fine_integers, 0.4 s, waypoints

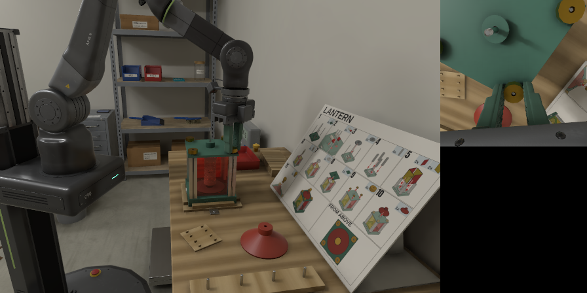R 558 22 170, 0 0 -100, 50 87 0, 23. Base. Camera 688 -660 406, -22 92 -32, 97 24 3
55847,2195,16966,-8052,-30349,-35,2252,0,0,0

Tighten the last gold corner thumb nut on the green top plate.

55922,2210,16986,-14380,-27869,-36,0,-9,2,-2
